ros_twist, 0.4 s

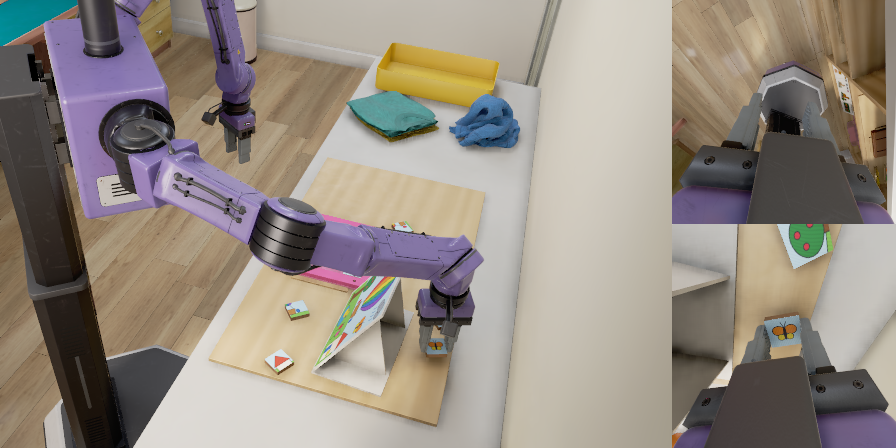R 525 -502 843, 0 0 -100, 94 -33 0, 38. L 353 216 867, 0 0 -100, 26 -97 0, 51. Base. Camera -46 -1173 1781, 35 70 -62, 91 -40 7

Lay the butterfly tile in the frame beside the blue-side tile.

right_twist: {linear: {x: 0.150, y: 0.152, z: 0.153}, angular: {x: -0.01, y: 0.00, z: -0.59}}
right_gripper: {position: 0.027}
left_twist: {linear: {x: 0.000, y: 0.000, z: 0.000}, angular: {x: 0.00, y: 0.00, z: 0.00}}
left_gripper: {position: 0.051}
cmd_vel: {linear: {x: 0.000, y: 0.000}, angular: {z: 0.000}}
